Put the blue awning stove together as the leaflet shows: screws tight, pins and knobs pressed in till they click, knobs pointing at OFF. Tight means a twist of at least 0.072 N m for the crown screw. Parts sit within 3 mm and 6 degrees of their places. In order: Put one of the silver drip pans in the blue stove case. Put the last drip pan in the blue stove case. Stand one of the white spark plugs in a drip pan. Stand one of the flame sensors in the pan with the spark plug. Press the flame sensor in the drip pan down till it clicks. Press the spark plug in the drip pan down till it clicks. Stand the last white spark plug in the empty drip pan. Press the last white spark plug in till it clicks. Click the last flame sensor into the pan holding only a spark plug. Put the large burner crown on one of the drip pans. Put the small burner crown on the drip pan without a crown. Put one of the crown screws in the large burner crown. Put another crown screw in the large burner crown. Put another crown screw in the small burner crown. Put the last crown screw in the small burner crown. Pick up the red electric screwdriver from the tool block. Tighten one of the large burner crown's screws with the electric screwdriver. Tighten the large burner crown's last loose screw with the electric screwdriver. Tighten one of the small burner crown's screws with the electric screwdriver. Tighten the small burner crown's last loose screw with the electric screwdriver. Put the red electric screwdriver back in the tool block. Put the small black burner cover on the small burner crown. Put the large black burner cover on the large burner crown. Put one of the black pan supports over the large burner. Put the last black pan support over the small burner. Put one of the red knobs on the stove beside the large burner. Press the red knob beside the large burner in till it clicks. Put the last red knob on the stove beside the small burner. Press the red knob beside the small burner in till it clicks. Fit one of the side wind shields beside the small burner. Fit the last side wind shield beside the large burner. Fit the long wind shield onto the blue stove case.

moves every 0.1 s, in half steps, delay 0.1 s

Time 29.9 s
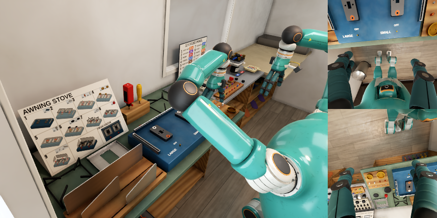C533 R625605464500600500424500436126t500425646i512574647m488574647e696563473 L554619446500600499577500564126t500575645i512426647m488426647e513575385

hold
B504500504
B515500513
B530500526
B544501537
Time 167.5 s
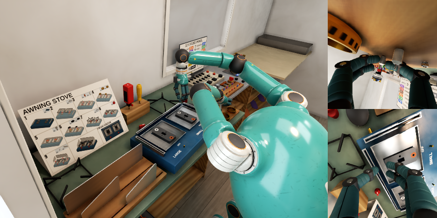C533 R525647502506600492554490417016t500483646i512516646m488516647e597597512 L603679546542563565410526534017t500515629i512487632m488475635e540609452

Lt500503500m500506497
Lm500507497
hold
Lt500501500m500503499
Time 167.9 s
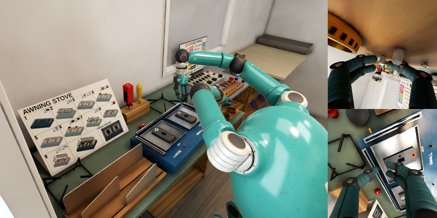C533 R525647502506600492554490417016t500483646i512516646m488516647e597597512 L603679546542563565410526534021t500518629i512482631m488480632e540609452

Lm500502499
hold
Rt500499500i500501500m500502500 L500498500
L500484500
Rm500501500 L500468500
L500460498
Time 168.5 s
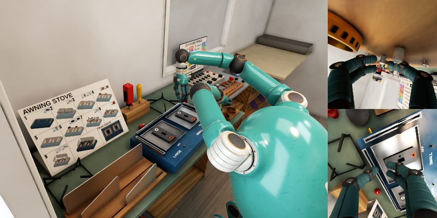C533 R525647502506600492554490417018t500482646i512517646m488517647e597597512 L603678546542563565410526534020t500519629i512482631m488482631e540608452

L496462492
L484462478
L472464462
L466470454
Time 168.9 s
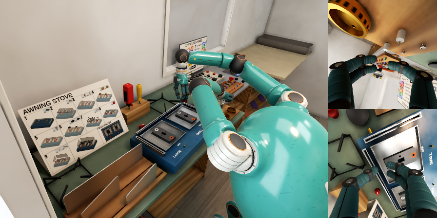C533 R525647502506600492554490417018t500482646i512517646m488517647e597597512 L601669544542563565410525534020t500519629i512482631m488482631e538600450

R500500500 L468478452e468448476
L470480452e424490476
L460478446496498500500e404508472
L450472432494496502500e402500460
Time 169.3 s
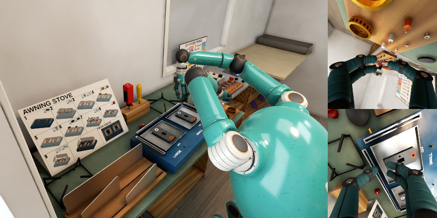C533 R525647502506600492554490417018t500482646i512517646m488517647e597597512 L594663534542563565409525534020t500519629i512482631m488482631e529589445

L444472422490492502500e406498452
L440476418486490502500e412504448
L438482418484490504500e418506444
L438484418484490504500e434492442
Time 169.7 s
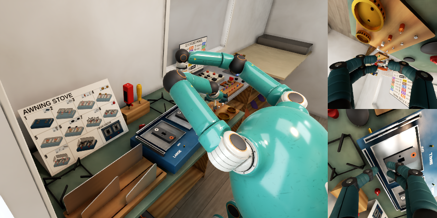C533 R525647502506600492554490417018t500482646i512517646m488517647e597597512 L581657518537568563407526527020t500519629i512482631m488482631e508589434

L438482418482490504500e448470436
L438482418482490504500e456464432
R512504506 L438482420484490504500e460468430
R536508520500498502500 L438482418484488504500e464468426
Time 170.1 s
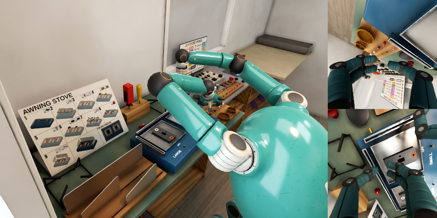C533 R525647502506600492554490417018t500482646i512517646m488517647e597597512 L567653500530576557405526517020t500519629i512482631m488482631e495585420

R562516534502498502500 L438482418482488504500e464470420
R582522542 L438482420482490502500e468478418
R592524548502500502500 L438482420482490502500e470482414
R594524548502500502500 L438484418482490504500e474488414
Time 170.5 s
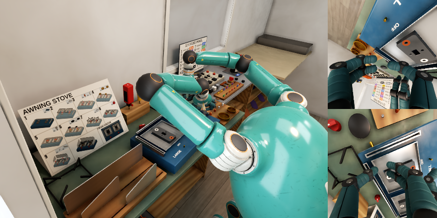C533 R537650509505600494555492417018t500482646i512517646m488517647e610598520 L553649482524583550403524506020t500519629i512482631m488482631e486579402

R596524550502500500500 L436482418484488504500e478494410
R596524550502500500500 L436480420484488504500
R596524548502498500500 L438480420482490504500
R594524548504498502500 L438480420482490504500
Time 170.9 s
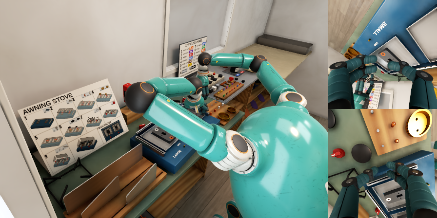C533 R558655520503600496555495417018t500482646i512517646m488517647e632600526 L539645463517589542403522495020t500519629i512482631m488482631e481578382

R594524550 L436482420484488504500
R596524550502500500500 L438482420484488502500
R596524548502500502500 L436480420482490502500
R594526548504500502500 L436480420482490504500
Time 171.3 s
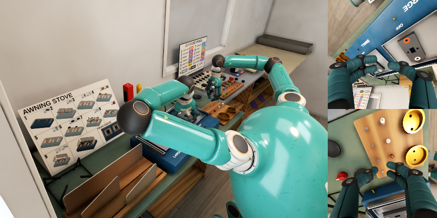C533 R578660531501600498556497417018t500482646i512517646m488517647e653602526 L525641445512594533403518484020t500519629i512482631m488482631e479582362

R580528542 L436480420484488504500
R560530532502500500500 L436482420484488504500
R538522518 L434480420482488504500
R516510508 L434480420482488504500
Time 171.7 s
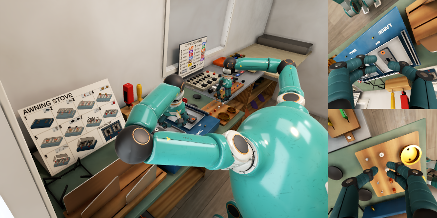C533 R595667541500600500556500417018t500482646i512517646m488517647e669603522 L511637427507597523404513475020t500519629i512482631m488482631e481589344

R502502502e500492498 L436480420484490502500
L434482420484490502500
L436482422484490504500
L440482426484490504500
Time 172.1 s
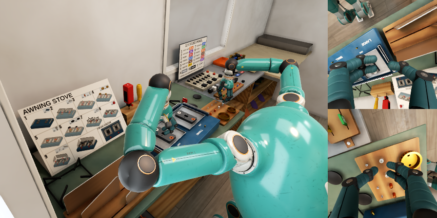C533 R597668542500600500556500417018t500482646i512517646m488517647e670602521 L496633409503599512406507466020t500519629i512482631m488482631e486596330

L448482436486490504500
L456486448488492504500
L470492464490494502500
L486496484
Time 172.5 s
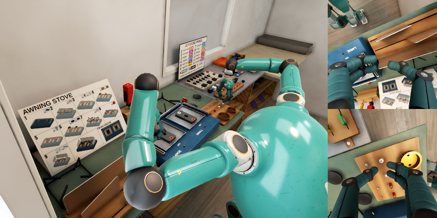C533 R597668542500600500556500417018t500482646i512517646m488517647e670602521 L484629393500600501409501458020t500519629i512482631m488482631e489600323

hold
hold
hold
hold
R502518504
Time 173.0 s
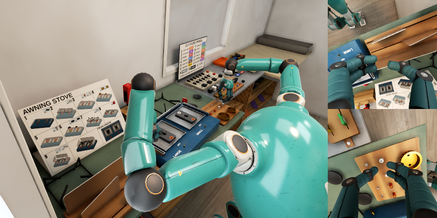C533 R597668542500600500556500417018t500482646i512517646m488517647e670602521 L483629392500600500409500458020t500519629i512482631m488482631e489600323

R506534506
R506538506
R502530504
R500518500
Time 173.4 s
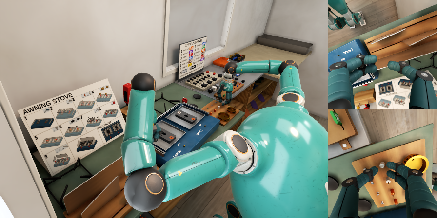C533 R598674543500600500556500417018t500482646i512517646m488517647e670604521 L483629392500600500409500458020t500519629i512482631m488482631e489600323

hold
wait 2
Rt500506500i500495500m500495500
hold
Rt500506500m500495500
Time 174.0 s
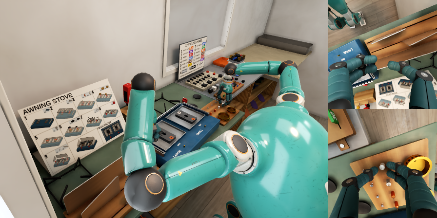C533 R598676542500600500556500417017t500483646i512517646m488516647e670604522 L483629392500600500409500458020t500519629i512482631m488482631e489600323

Rt500506500i500495500m500494500
Rt500506500i500495500m500495500
Rt500501500i500500499m500494500
Ri500500499m500494499
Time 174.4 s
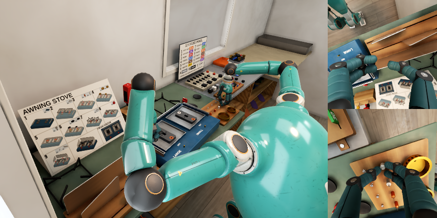C533 R598676542500600500556500417005t500489646i512513647m488510647e670604522 L483629392500600500409500458020t500519629i512482631m488482631e489600323

R500502500t500505498i500496499m500498499
Rt500507497i500494498m500499498
Ri500494499m500500499
Rt500505498i500494498
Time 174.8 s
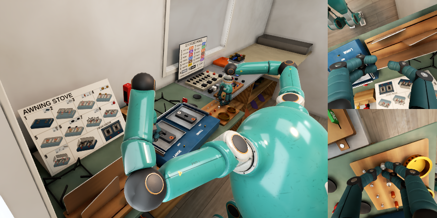C533 R598676542500600500556500417002t500491646i512513647m488505646e670604522 L483629392500600500409500458020t500519629i512482631m488482631e489600323

hold
hold
R500488500
R500476500
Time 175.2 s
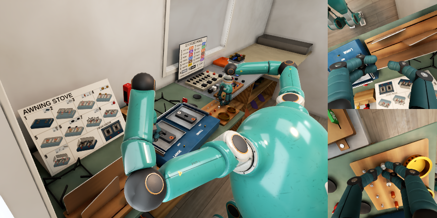C533 R598676542500600500556500417001t500491645i512513647m488505645e670604522 L483629392500600500409500458020t500519629i512482631m488482631e489600323

R500482500
R500494500
hold
hold
R500478500t500509496i500489496m500496498
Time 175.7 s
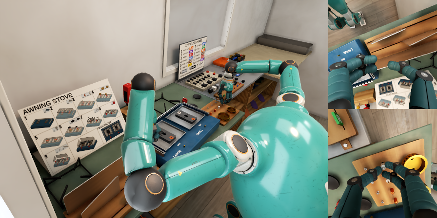C533 R598673542500600500556500417001t500491645i512513647m488505645e670604521 L483629392500600500409500458020t500519629i512482631m488482631e489600323

R500450498t500517492i500483493m500490496
R496426498500502500500t500522488i500478490m500486493
R488414492498504500500
R466428472496504498500i500477489
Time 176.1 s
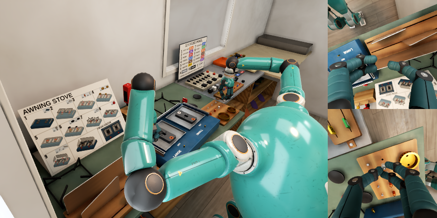C533 R598663542500600500556500417000t500494645i512513647m488501643e671601521 L483629392500600500409500458020t500519629i512482631m488482631e489600323

R442452450496504498500t500519489e450486514
R426476440498504498500e440488516
R420492436e434492516
R418500432498504500500
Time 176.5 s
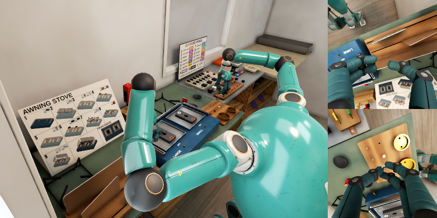C533 R587651533501600498553498415000t500494645i512513647m488500643e662598523 L483629392500600500409500458020t500519629i512482631m488482631e489600323

R418502432
R418500432498504500500
R420500434498504498500
R420500434498504498500
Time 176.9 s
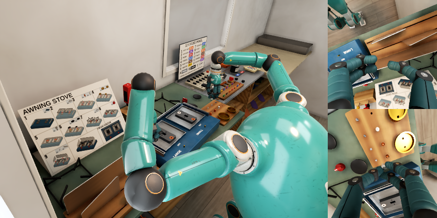C533 R570651518502600497551497414000t500494645i512513647m488500643e644598526 L483629392500600500409500458020t500519629i512482631m488482631e489599323

R420500434498504500500e412492490
R420500434
R420500434498504500500
R420500434
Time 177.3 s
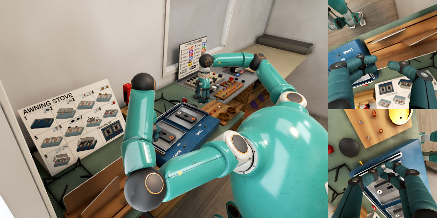C533 R552651503503600496548495413000t500494645i512513647m488500643e624597524 L483629392500600499409500458020t500519629i512482631m488482631e489600323

R420498434498504500500
R420498434
R418500432498504502500
R420500434t500518490i500476489
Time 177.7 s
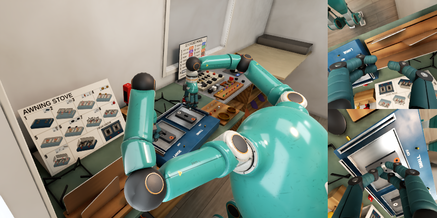C533 R535651488504600494546493411000t500494645i512513647m488500643e604597517 L483629392500600500409500458020t500519629i512482631m488482631e489600323

R422500436500504500500
R420500434500504500500
R420498434498504502500
R420498434
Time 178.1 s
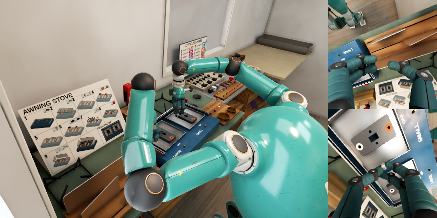C533 R518651473504600493543492410000t500494645i512513647m488500643e586598504 L483629392500600500409500458020t500519629i512482631m488482631e489600323

R424498436500502500500
R430504440500504500500
R438508450
R452516462498502502500
